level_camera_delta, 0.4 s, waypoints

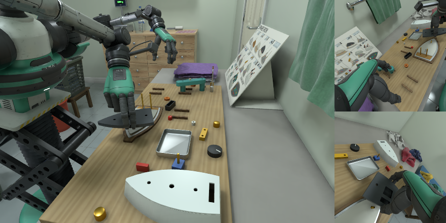R -119 271 476, -2 100 0, 17 0 -99, 77, tips 14 1 125, 24 94 126, 6 91 125, -10 43 56, -22 42 51. L -31 208 869, -17 96 -20, -75 0 67, 82, tips 15 2 125, 23 -95 126, 6 -95 125, -10 -40 66, -21 -39 59. Base. Camera 364, -2 48 88, 100 4 0

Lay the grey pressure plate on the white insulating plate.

R504496535499449500486t503545494i499478500m499477496r500500500l500500501 L499500500500500500499t500501499i500500500m500500500r500500500l500500500 B500500500
